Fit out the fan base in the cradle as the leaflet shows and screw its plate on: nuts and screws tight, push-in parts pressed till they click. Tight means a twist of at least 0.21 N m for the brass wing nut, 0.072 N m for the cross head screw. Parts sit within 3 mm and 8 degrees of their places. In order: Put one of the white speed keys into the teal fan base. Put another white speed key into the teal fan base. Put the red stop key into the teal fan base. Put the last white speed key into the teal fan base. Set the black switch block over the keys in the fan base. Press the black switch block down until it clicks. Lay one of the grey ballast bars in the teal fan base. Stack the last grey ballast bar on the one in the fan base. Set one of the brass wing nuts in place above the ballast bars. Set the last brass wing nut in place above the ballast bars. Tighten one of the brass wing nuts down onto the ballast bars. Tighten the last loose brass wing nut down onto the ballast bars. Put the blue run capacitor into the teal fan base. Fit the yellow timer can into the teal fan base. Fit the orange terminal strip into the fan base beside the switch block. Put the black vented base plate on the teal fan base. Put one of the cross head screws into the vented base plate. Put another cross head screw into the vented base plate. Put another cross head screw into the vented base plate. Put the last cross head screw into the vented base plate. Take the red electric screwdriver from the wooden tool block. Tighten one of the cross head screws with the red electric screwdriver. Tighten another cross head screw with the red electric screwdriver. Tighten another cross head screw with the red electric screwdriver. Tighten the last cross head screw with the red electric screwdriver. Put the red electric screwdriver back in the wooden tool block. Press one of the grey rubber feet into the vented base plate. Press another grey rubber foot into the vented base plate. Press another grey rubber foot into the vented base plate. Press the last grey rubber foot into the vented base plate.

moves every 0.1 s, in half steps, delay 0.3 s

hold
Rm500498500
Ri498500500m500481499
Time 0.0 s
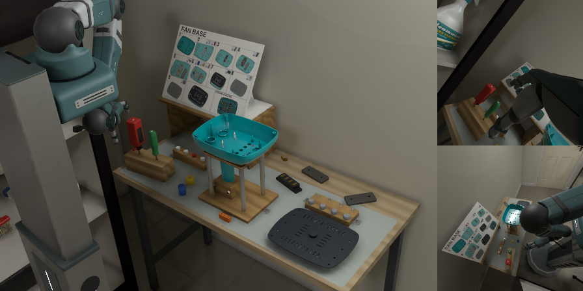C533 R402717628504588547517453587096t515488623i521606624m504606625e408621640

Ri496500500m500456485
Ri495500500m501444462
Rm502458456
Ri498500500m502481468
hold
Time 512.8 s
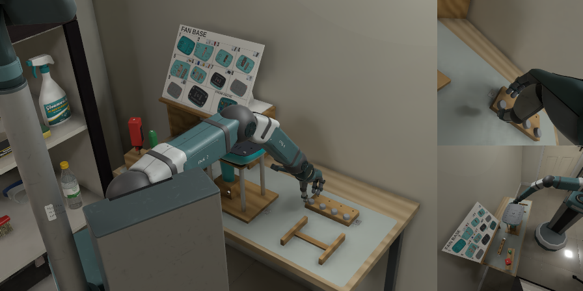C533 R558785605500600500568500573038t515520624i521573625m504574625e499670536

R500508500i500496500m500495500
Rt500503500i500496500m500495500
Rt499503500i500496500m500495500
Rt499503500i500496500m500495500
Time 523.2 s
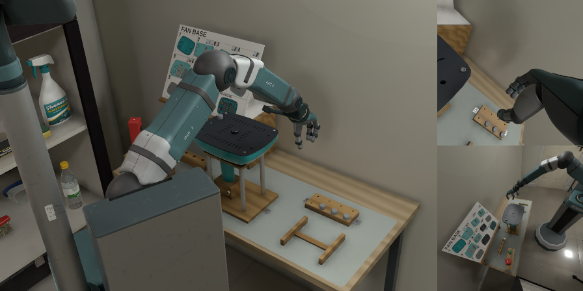C533 R554733605500600500567500575040t515519624i521574625m505574625e489628527

R528602483501504497500
R522606485500504500500
R517606489
R514604492502502499500
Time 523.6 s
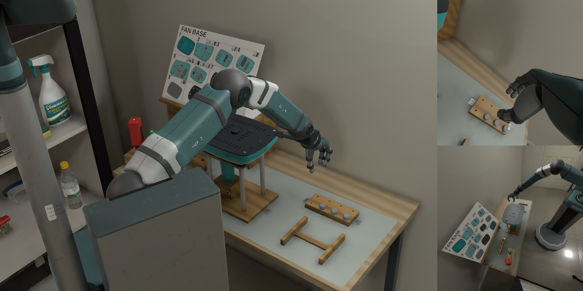C533 R563754600500600500570500571040t515519624i521574625m505574625e497641529

R510594494502502499500
R507578495
R503546497
hold
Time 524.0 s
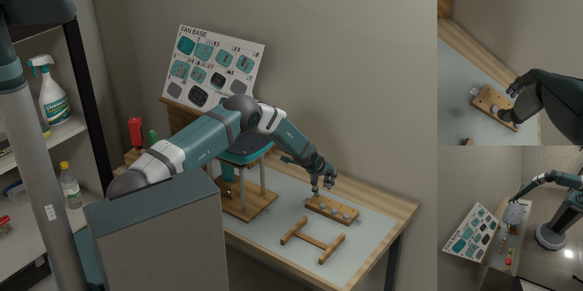C533 R566776598500600500572500569040t515519624i521574625m505574625e502660532

hold
hold
R500500500500500500500
hold
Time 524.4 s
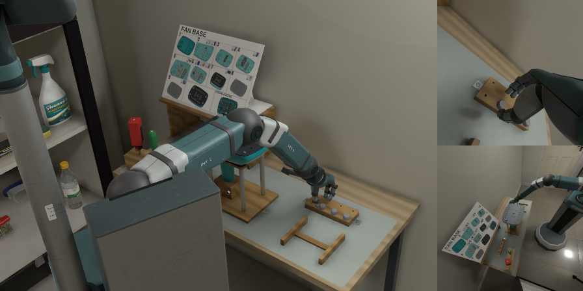C533 R567784597500600500572500569040t515519624i521574625m505574625e503669532

hold
R500510500t500505500i500496500m500495500
R500520500
R500522500
R500518500t500504500i500497500m500495500
R500512500i500497500m500495500
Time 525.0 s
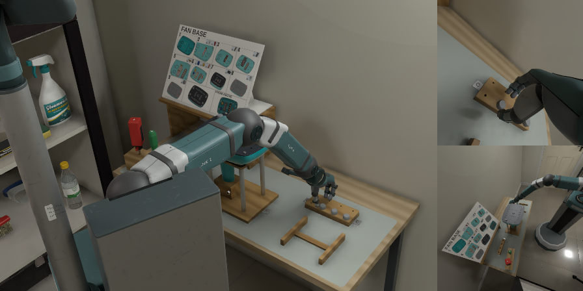C533 R567785597500600500572500569038t515520624i521573625m505573625e503670532

R498510501t500503500i500497500
Rt500503500i500497500m500495500
Rt500503500i500497500m500495500
Rt500503500i500497500m500495500
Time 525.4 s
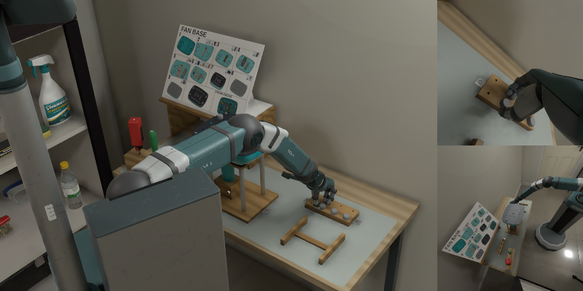C533 R567789598500600500572500569027t515525624i521569625m505567625e503674532

Rt500503500i500497500m500495500
Rt500504501i500497501m499500500
Rt500499500i500497500
Ri500496500m500501499
